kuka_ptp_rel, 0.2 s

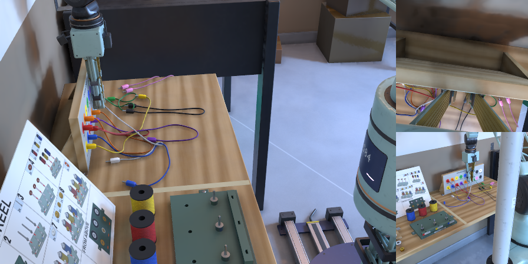R joints 23 54 85 0 41 -24, 857 -345 75, 0 0 -100, 2 -100 0, 19. Torso joints 160. Base. Camera 650 901 766, -6 -83 -56, -100 9 -2

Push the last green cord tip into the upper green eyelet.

PTP_REL {A1 0.15, A2 -0.66, A3 0.69, A4 0.00, A5 -0.03, A6 -0.15}
